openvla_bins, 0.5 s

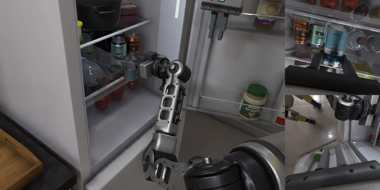R 226 -186 788, -5 83 55, -88 -30 37, 18. L -41 -122 921, -74 -25 63, -67 38 -64, 50. Camera 521, 5 -83 -56

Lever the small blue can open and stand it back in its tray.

128 128 128 128 128 128 42 72 96 168 127 129 128 110
